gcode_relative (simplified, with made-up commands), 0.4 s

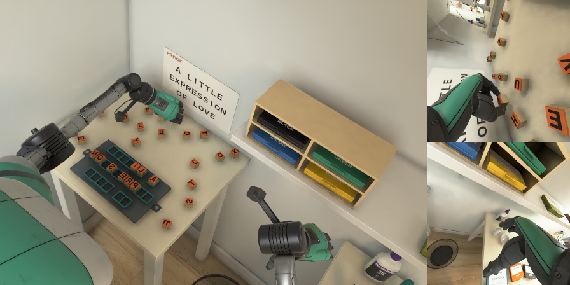R 544 -54 273, 0 0 -100, 100 0 0, 96, tips 15 -12 123, 21 106 124, 4 106 125, -13 107 122, -28 104 102. L 571 577 38, 52 28 -81, -48 88 0, 8, tips 15 -31 124, 15 -65 125, 7 -44 70, -10 -40 62, -21 -40 56. Base. Camera 132 -235 1060, 39 50 -77, 87 -47 13

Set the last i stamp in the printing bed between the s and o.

T2 G91 G1 X-42.1 Y-15.5 Z20.9 A0.1 B0.4 C13.5 S0.0
T2 M100 (middle) 0.1 -0.1 -2.6
T2 M100 (ring) 0.1 0.0 -2.4
T2 M100 (little) -0.4 0.1 -1.6
